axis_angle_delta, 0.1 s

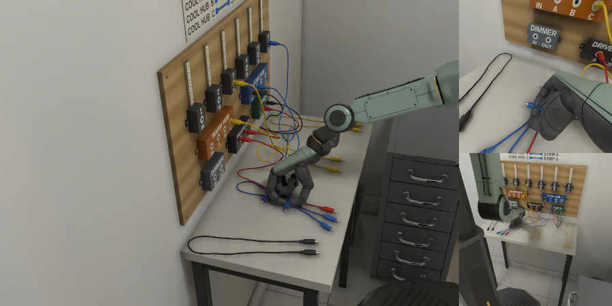R 371 276 1, -24 33 -91, 91 41 -8, 0, tips 23 44 128, 25 67 131, 8 53 77, -14 51 69. Base. Camera -223 1052 780, 61 -59 -53, -72 -69 -6

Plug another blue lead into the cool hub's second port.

position: -0.1 0.1 1.4; rotation: -0.05 0.71 -0.70 0.2; thumb: 0.2 1.6 -0.9; index: 0.4 -1.5 -1.0; middle: 0.0 0.1 -0.1; ring: 0.0 0.1 -0.2
base: 0.0 0.0 0.0
